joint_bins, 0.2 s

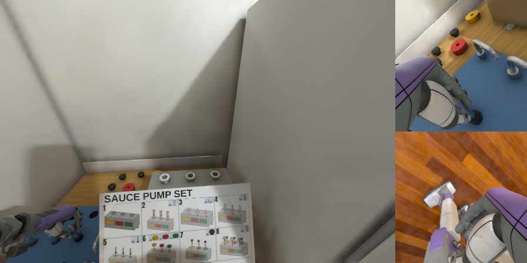R joints -11 29 -46 51 8 22 -152, -28 -214 491, 75 43 -50, -60 12 -79, 30, tips 15 25 124, 21 69 125, 4 69 126, -12 70 122. L joints 121 111 -126 113 67 -27 13, 333 483 848, 0 0 -100, -100 -2 0, 4, tips 15 -39 125, 24 -58 126, 7 -58 125, -10 -40 62. Torso joints 441. Base. Camera 172 18 1355, 88 17 -45, 20 -98 0

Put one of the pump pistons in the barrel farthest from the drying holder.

128 128 128 128 128 128 128 79 128 128 128 128 128 128 128 128 128 128 128 128 123 135 155 140 140 107 122 0 128 128 128 128 128 128 127 129 127 128 128 127 128 128 128 128
